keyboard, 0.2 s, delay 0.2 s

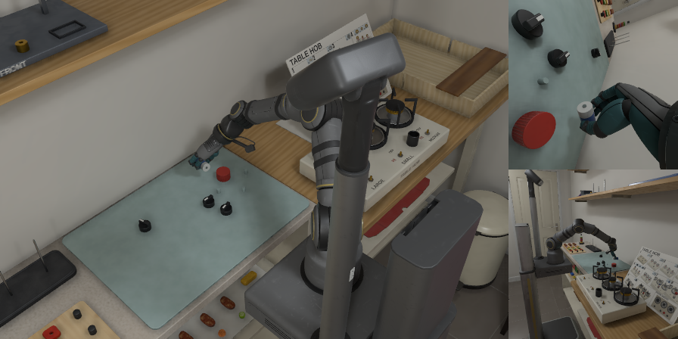R -181 1087 1254, -27 89 37, -81 0 -59, 20, tips 13 23 104, 17 56 105, 3 55 105. Base. Camera 1159, -2 66 75, 100 3 0

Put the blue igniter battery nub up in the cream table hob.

> a3 s4 k7 e5 x15
